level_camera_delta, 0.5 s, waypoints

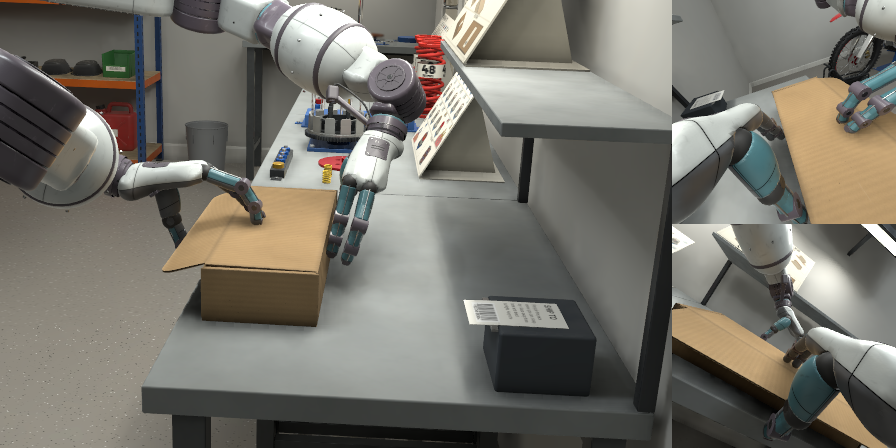R -161 425 1333, 60 80 -4, 80 -60 -5, 105, tips 21 -5 153, 30 120 155, 6 121 155. L 21 420 1332, -29 96 2, 1 -1 100, 118, tips 21 14 151, 29 -119 156, 6 -130 154. Base. Camera 1221, 1 29 96, 100 -4 0

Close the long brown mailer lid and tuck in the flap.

R527494499500500499483t500500500i500495500m500491500 L500501500500500500501t500500500i500498499 B500500500
